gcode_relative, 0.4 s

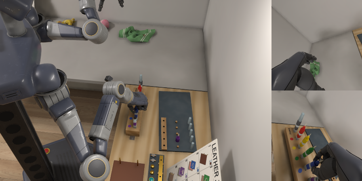R 414 -202 114, 0 0 -100, 99 15 0, 5, tips 14 32 124, 19 59 126, 6 45 70, -10 42 61, -21 41 56. L 478 262 381, 0 0 -100, -100 0 0, 96, tips 15 12 123, 21 -106 124, 4 -106 125, -13 -107 122, -28 -104 102. Base. Camera 97 -908 1041, 28 63 -72, 91 -40 0

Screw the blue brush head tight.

T1 G91 G1 X0.0 Y0.0 Z0.0 A0.0 B0.0 C0.0 S9.4
T1 M100 (thumb) -0.4 -17.1 3.6
T1 M100 (index) -3.0 16.5 4.2
